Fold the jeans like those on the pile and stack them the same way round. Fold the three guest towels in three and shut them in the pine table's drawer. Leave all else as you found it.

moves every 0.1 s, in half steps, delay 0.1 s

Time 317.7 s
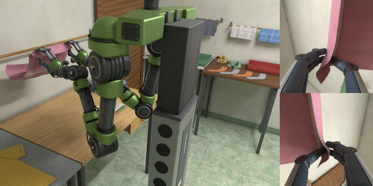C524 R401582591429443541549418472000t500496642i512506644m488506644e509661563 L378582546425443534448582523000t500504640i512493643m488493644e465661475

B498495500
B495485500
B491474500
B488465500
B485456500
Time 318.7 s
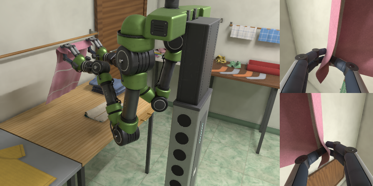C524 R427582616429443541549418472000t500496642i512506644m488506644e535661588 L404582571425443534448582523000t500504640i512493643m488493644e490661500

B479438499
B480442499
B482447500
B484453500
B487461500
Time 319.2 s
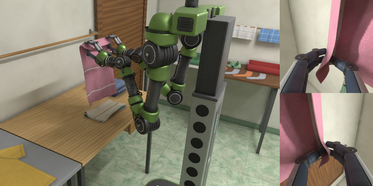C524 R453582641429443542549418472000t500496642i512506644m488506644e560661612 L429582596425443534448582523000t500504640i512493643m488493644e515661524

B490470500
B493480500
B496491500
hold
hold
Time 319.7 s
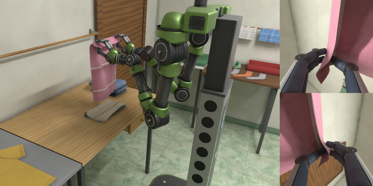C524 R464582652429443542549418472000t500496642i512506644m488506644e571661623 L440582607425443534448582523000t500504640i512493643m488493644e526661535

hold
hold
hold
hold
hold
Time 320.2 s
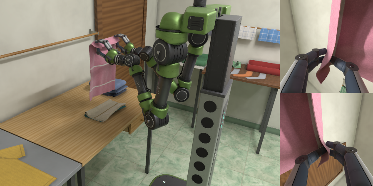C524 R463582651429443541549418472000t500496642i512506644m488506644e571661622 L439582605425443534448582523000t500504640i512493643m488493644e526661534

hold
R501498497 L501500497
hold
hold
L502498499
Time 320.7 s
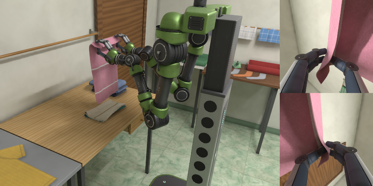C524 R463582651429443541549418472000t500496642i512506644m488506644e571661622 L439582605425443534449583523000t500504640i512493643m488493644e526661534

hold
hold
hold
hold
hold
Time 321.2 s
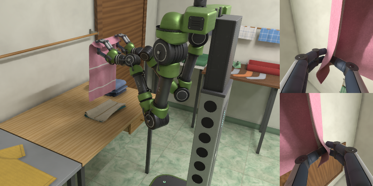C524 R463582651429443541549418472000t500496642i512506644m488506644e571661622 L439582605425443534448582523000t500504640i512493643m488493644e526661534

hold
hold
hold
hold
hold
